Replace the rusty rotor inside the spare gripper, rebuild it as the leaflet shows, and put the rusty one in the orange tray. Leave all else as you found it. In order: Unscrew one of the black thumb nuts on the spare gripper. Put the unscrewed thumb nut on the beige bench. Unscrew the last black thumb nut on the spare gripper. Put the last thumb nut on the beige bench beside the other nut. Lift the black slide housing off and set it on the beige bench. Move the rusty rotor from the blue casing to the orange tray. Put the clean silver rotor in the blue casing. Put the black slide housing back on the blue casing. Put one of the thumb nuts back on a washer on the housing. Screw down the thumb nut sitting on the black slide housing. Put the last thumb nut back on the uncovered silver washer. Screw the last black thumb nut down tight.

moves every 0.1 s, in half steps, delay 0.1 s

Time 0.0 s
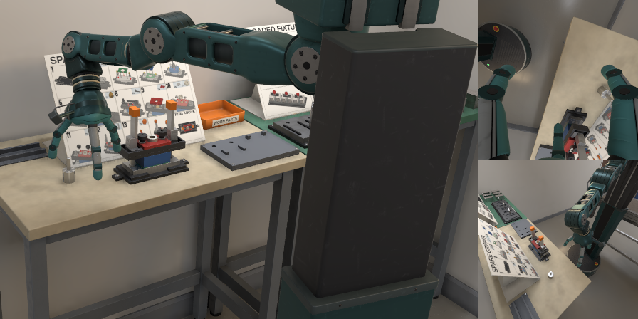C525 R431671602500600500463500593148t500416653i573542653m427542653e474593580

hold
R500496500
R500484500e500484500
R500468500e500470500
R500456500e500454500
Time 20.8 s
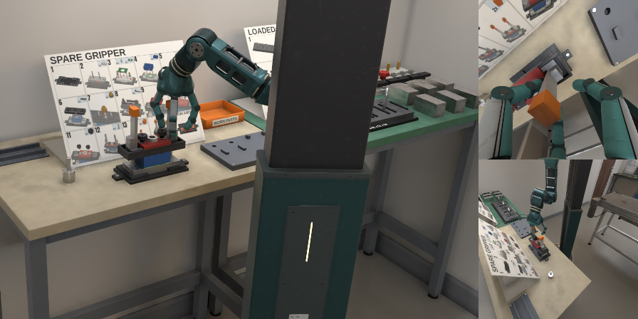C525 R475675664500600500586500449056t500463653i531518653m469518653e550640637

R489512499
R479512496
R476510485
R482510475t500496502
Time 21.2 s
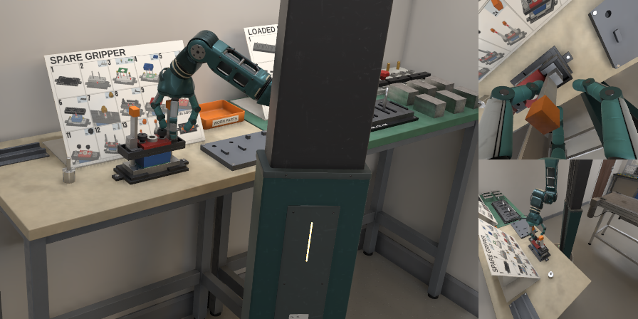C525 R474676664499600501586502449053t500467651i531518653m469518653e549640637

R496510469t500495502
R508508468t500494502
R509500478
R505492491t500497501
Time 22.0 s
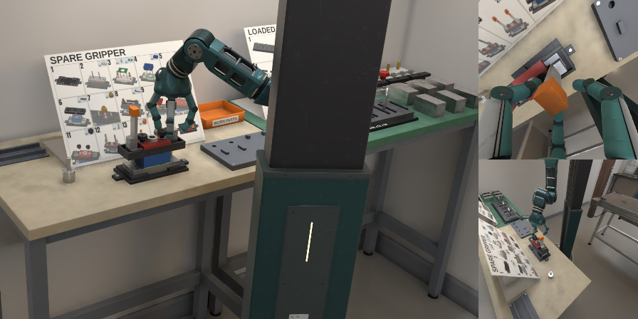C525 R473674661500600500586500449057t500461654i531518653m469518653e548640637

R517512511
R505516503
R489512499
R479512496
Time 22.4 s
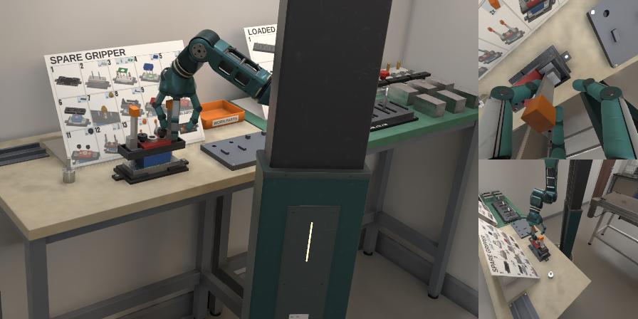C525 R475676664499600501586501449055t500465652i531518653m469518653e550640637

R476510485
R482510475t500495502
R494510468
R508508468t500494503
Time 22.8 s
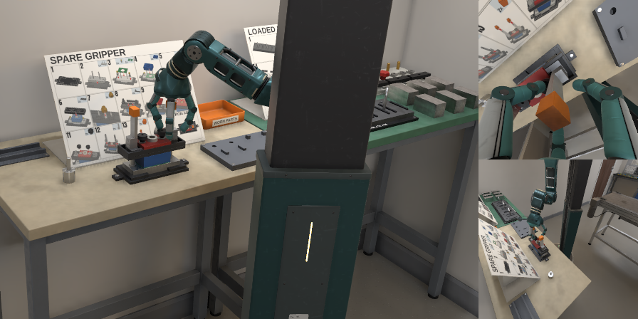C525 R472676662499600501586502449053t500467651i531518653m469518653e548640637

R509500478t500495502
R504492493
R487492525
R474494550t500502500
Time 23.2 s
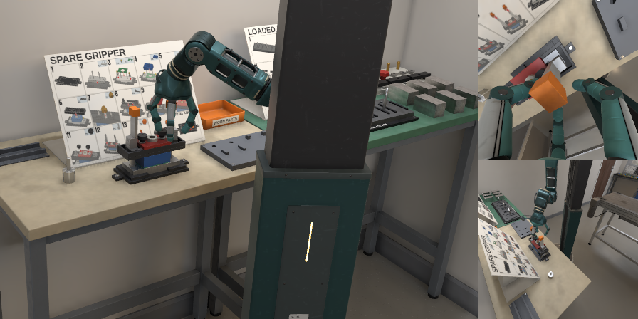C525 R473675659499600501586501449057t500461653i531518653m469518653e548640637

R481498540t500502499
R493500517t500502499
hold
Rt500501500
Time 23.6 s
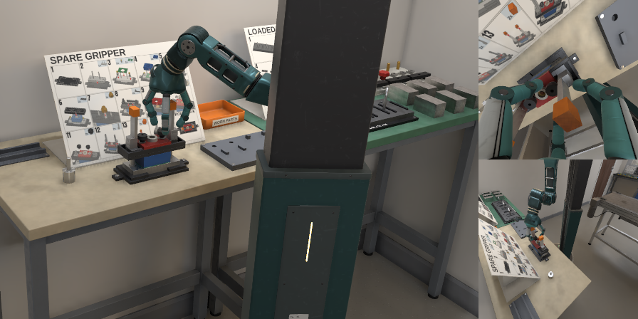C525 R469674666500600500586500449056t500463653i531518653m469518653e544640639

hold
hold
R523502494
R544504489
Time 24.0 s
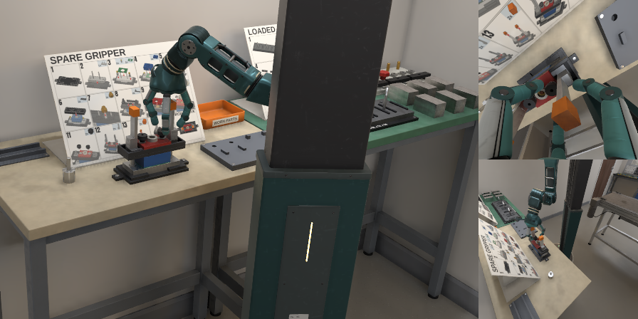C525 R470674666500600500586500449056t500464653i531518653m469518653e546640638

R537510490
R513516496
R490512497
R478512495
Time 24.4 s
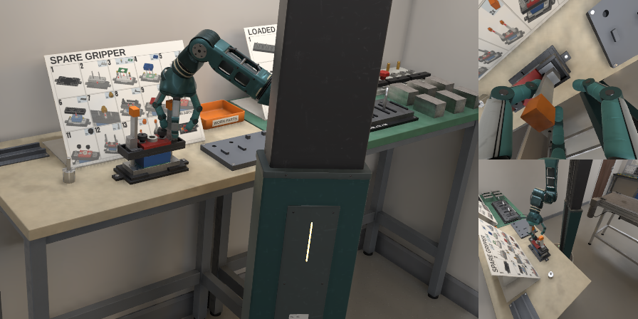C525 R476676664499600501586502449055t500464652i531518653m469518653e550640637

R474510484
R482510475t500496501
R495510470t500494502
R509508471
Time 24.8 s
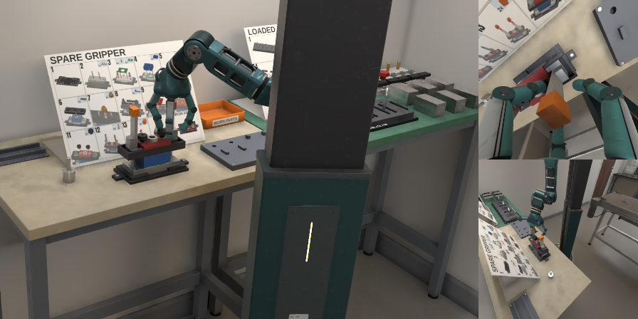C525 R472676662499600501586502449053t500467651i531518653m469518653e548640637

R510500480t500495502
R505492491t500497501
R497492510
R498494526t500502500
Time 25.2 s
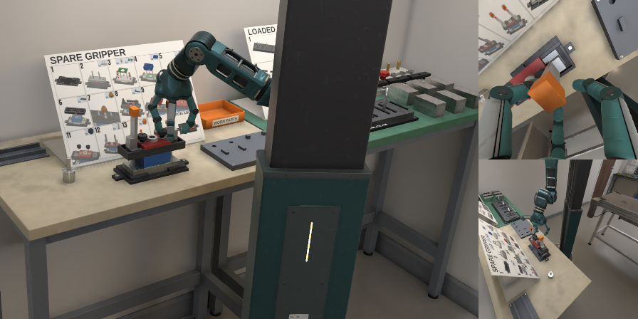C525 R473675658499600501586501449058t500461653i531518653m469518653e550640637

R511500531
R522504523t500503499
R519510512
R505516503
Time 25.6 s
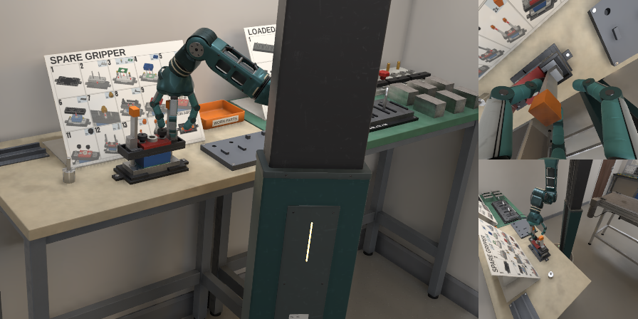C525 R475675664500600500586500449056t500463653i531518653m469518653e550640637

R488512498
R478510495
R476510485
R483510476t500495502
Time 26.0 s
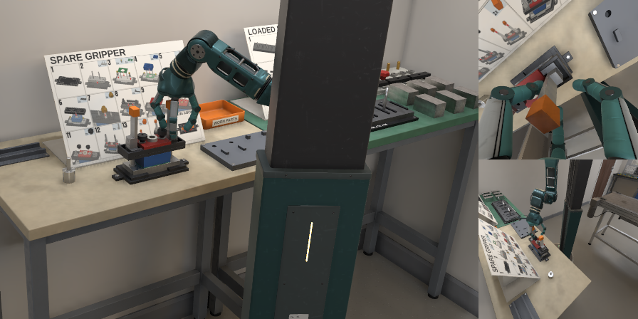C525 R474676664499600501586501449053t500467651i531518653m469518653e549640637

R496510469
R507508470t500494503
R508500480t500494503
R503492490
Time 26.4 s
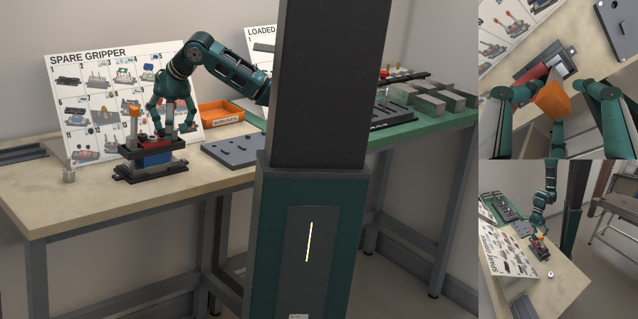C525 R472676660498600502586502449056t500464652i531518653m469518653e549640637

R498492508
R498494526t500502499
R510500528t500503499
R522504523t500503499
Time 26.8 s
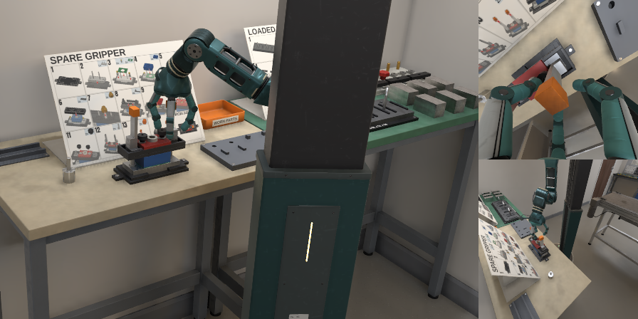C525 R473674661500600500586500449058t500461654i531518653m469518653e548640637

R520512513t500502499
R505516503
R490514497
R480512494
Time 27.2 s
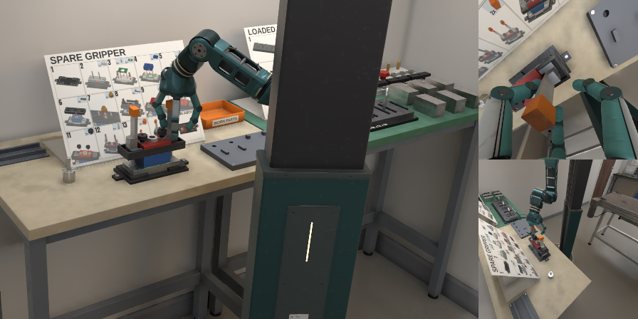C525 R476676664499600500586501449056t500464652i531518653m469518653e550640636

R476510485t500498501
R482510475
R496510469t500495502
R507508470
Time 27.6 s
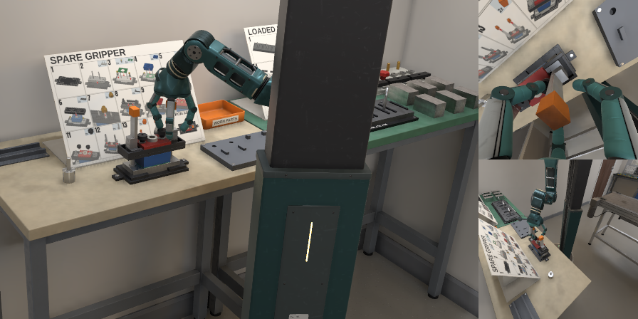C525 R472676663499600501586502449053t500467651i531518653m469518653e548640637

R509500478t500495502
R504492493
R487492525
R474494550t500502500
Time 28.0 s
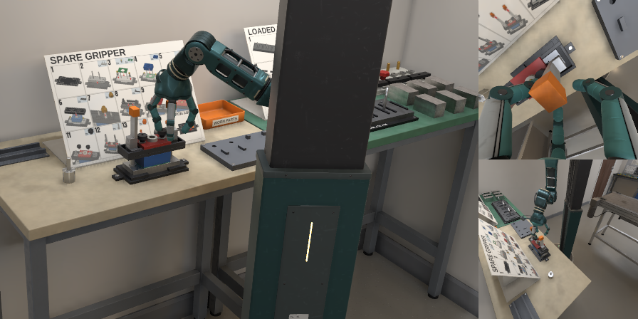C525 R473675659499600501586501449057t500461653i531518653m469518653e549640637

R481498540
R493498517
Rt500502499
Rt500501499
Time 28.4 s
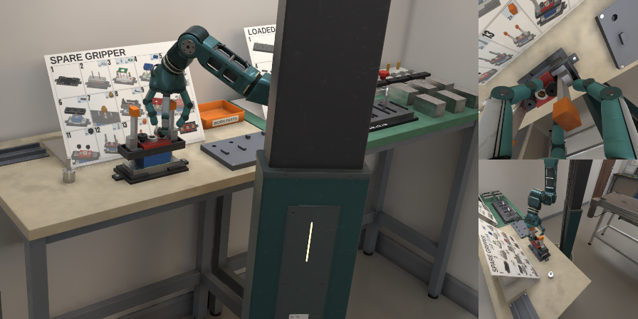C525 R469674666500600500586500449056t500463653i531518653m469518653e544640639

hold
hold
R523504494
R544506489
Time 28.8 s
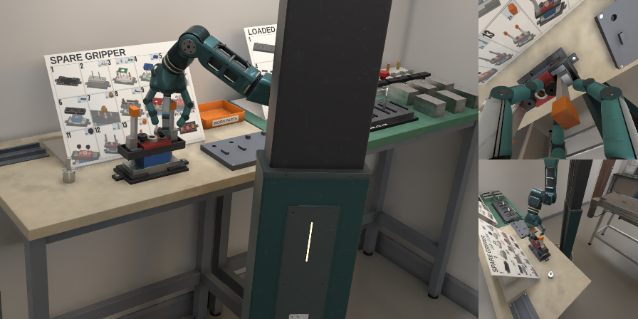C525 R470674666500600500586500449056t500464652i531518653m469518653e544640639

R537510490
R513514496
R489512499
R476510494
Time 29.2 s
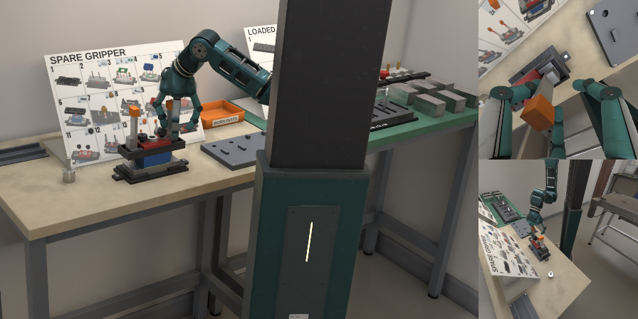C525 R476675664499600501586501449056t500464652i531518653m469518653e551640636

R474510484
R481508476t500496502
R495508470
R509508471t500495503
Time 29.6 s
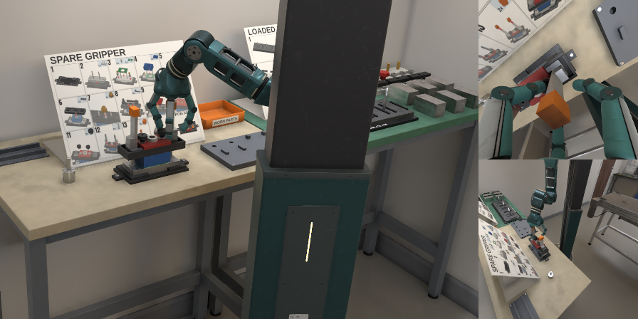C525 R472676662499600501586502449053t500467651i531518653m469518653e548640637

R510500480t500495502
R505492491
R499492511
R498494526t500502500
